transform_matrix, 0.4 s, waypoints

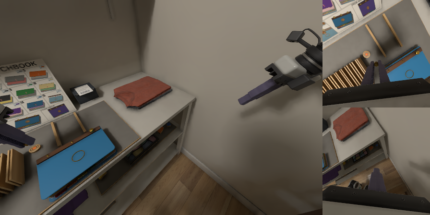R 457 -343 186, 31 33 -89, 10 -94 -31, 0. L 390 453 99, 15 -4 -99, 29 -95 9, 16. Base. Camera 154 -6 437, 75 -5 -66, -7 -100 0
right matrix: 0.947 0.098 0.306 0.457 -0.008 -0.945 0.327 -0.343 0.321 -0.312 -0.894 0.186; gripper: 0.000
left matrix: 0.945 0.291 0.147 0.390 0.301 -0.953 -0.045 0.453 0.127 0.086 -0.988 0.099; gripper: 0.016
base: 0.000 0.000 0.000

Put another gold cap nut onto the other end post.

right matrix: 0.947 0.098 0.306 0.457 -0.008 -0.945 0.327 -0.343 0.322 -0.312 -0.894 0.186
left matrix: 0.794 0.607 0.033 0.360 0.607 -0.795 -0.007 0.394 0.022 0.025 -0.999 0.121; gripper: 0.000
